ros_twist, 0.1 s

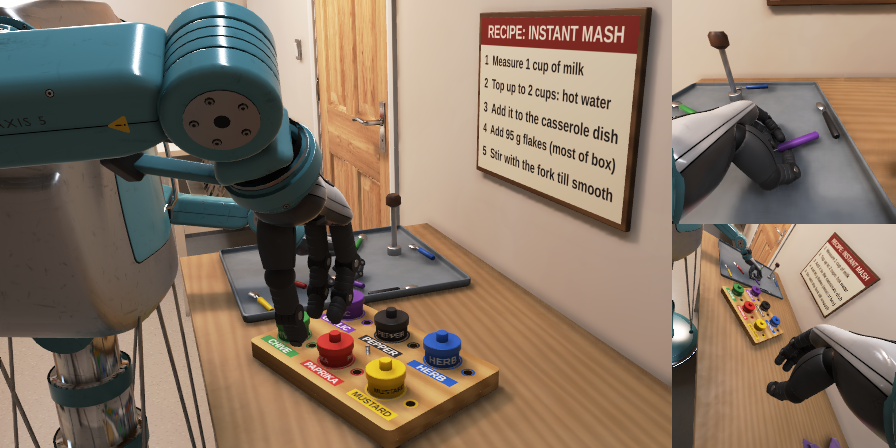R 375 -451 302, 0 0 -100, 50 87 0, 28, tips 15 25 125, 24 68 125, 6 69 125. L 425 300 3, 37 -53 -77, -82 -57 0, 9, tips 18 -30 106, 18 -64 108, 7 -43 74. Base. Camera 394 -923 530, 1 95 -31, 100 -2 -5

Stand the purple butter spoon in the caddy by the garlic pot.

right_twist: {linear: {x: 0.000, y: 0.000, z: 0.000}, angular: {x: 0.00, y: 0.00, z: 0.00}}
right_gripper: {position: 0.028}
right_thumb: {thumb_x: 0.000, thumb_y: 0.000, thumb_z: 0.000}
right_index: {index_x: 0.000, index_y: 0.000, index_z: 0.000}
right_middle: {middle_x: 0.000, middle_y: 0.000, middle_z: 0.000}
left_twist: {linear: {x: 0.000, y: 0.000, z: 0.000}, angular: {x: 0.00, y: 0.00, z: 0.00}}
left_gripper: {position: 0.005}
left_thumb: {thumb_x: 0.000, thumb_y: -0.020, thumb_z: 0.000}
left_index: {index_x: 0.000, index_y: 0.026, index_z: -0.001}
left_middle: {middle_x: 0.000, middle_y: 0.000, middle_z: 0.000}
cmd_vel: {linear: {x: 0.000, y: 0.000}, angular: {z: 0.00}}
